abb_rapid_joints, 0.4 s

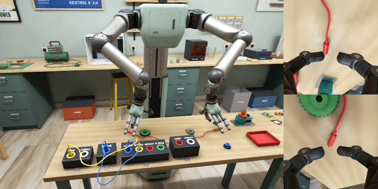R joints 73 30 -115 91 -67 -23 169, 472 -233 55, 1 -22 -98, 96 -28 7, 20, tips 0 -20 129, 23 103 129, 0 18 130, -23 102 129. L joints 74 31 -116 86 -64 -20 162, 500 249 56, 2 21 -98, -97 -24 -7, 20, tips 0 19 129, 23 -103 129, 0 -18 130, -23 -102 129. Torso joints 872. Base. Camera 1265 -269 631, -90 10 -43, 11 99 0
T_ROB_R: MoveAbsJ [72.7,30.2,-115.0,90.6,-67.0,-22.9,169.4], vmax, fine, tool0;
T_ROB_R: g_MoveTo 19.5;
T_ROB_R: Set_thumb [0.0,-19.6,129.0];
T_ROB_R: Set_index [23.0,102.7,128.9];
T_ROB_R: Set_middle [0.0,17.7,130.2];
T_ROB_R: Set_ring [-23.0,102.3,129.1];
T_ROB_L: MoveAbsJ [74.2,30.8,-115.8,86.4,-64.4,-19.7,162.1], vmax, fine, tool0;
T_ROB_L: g_MoveTo 19.6;
T_ROB_L: Set_thumb [0.0,19.4,129.0];
T_ROB_L: Set_index [23.0,-102.5,129.1];
T_ROB_L: Set_middle [0.0,-17.8,130.3];
T_ROB_L: Set_ring [-23.0,-102.5,128.9];
Set_torso [872.4];
Set_base [0.0,0.0,0.0];

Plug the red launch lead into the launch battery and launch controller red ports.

T_ROB_R: MoveAbsJ [67.9,28.4,-113.8,82.4,-63.1,-24.2,161.4], vmax, fine, tool0;
T_ROB_R: g_MoveTo 23.4;
T_ROB_R: Set_thumb [0.0,-21.6,129.0];
T_ROB_R: Set_index [23.0,102.6,129.0];
T_ROB_R: Set_middle [0.0,19.6,130.3];
T_ROB_R: Set_ring [-23.0,102.4,129.0];
T_ROB_L: MoveAbsJ [72.6,30.5,-119.6,83.1,-57.2,-21.0,148.0], vmax, fine, tool0;
T_ROB_L: g_MoveTo 21.5;
T_ROB_L: Set_thumb [0.0,19.7,129.1];
T_ROB_L: Set_index [23.0,-102.2,129.5];
T_ROB_L: Set_middle [0.0,-18.0,130.4];
T_ROB_L: Set_ring [-23.0,-102.5,128.8];
